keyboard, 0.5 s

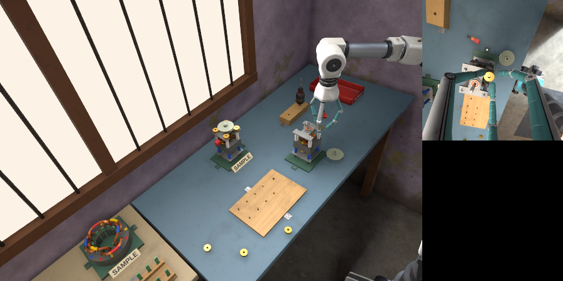R 309 832 900, -1 100 0, 48 1 -88, 30, tips 0 -25 200, 17 11 200, -18 10 199. Base. Camera 1004, -10 68 73, 99 15 0

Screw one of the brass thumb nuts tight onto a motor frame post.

> d7 w3 x3 index 2 -1 0
